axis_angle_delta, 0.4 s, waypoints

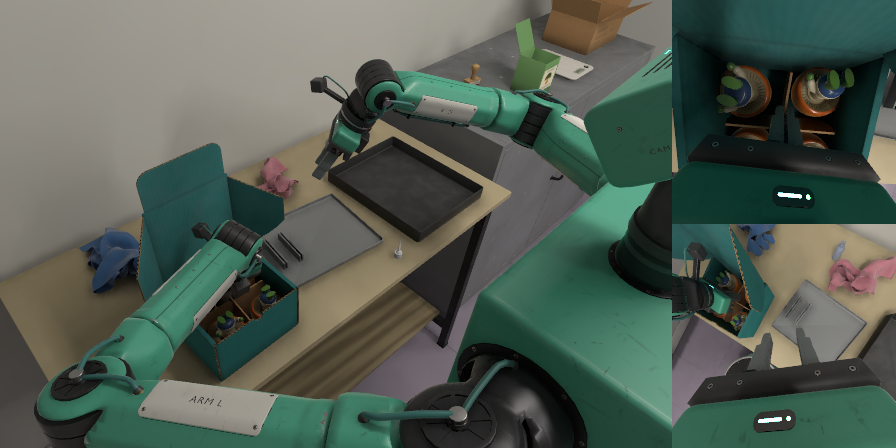R 640 -86 309, 34 33 -88, 65 -76 -3, 35. L 655 154 83, 33 -1 -95, -4 -100 0, 2. Base. Camera 31 467 906, 52 -52 -68, -68 -74 4

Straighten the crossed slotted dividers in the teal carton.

right position: 0.0 0.0 0.0
left position: 0.0 0.4 0.0; rotation: 0.11 0.03 0.99 3.8; gripper: 0.4
base: 0.0 0.0 0.0
